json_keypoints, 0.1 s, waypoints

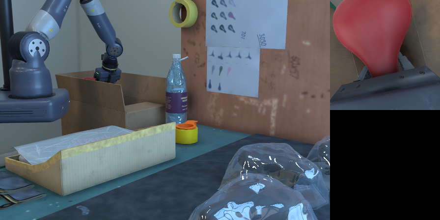R 286 328 881, -26 30 -92, 75 66 0, 68. Camera 461 -1511 1186, 5 98 -21, 100 -5 -1
{"arm": {"points": [316.6, 292.2, 991.0, 252.6, 299.1, 880.6, 318.5, 356.8, 880.8]}}

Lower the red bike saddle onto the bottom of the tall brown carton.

{"arm": {"points": [317.3, 291.7, 889.4, 257.5, 302.3, 778.9, 316.0, 353.6, 779.5]}}
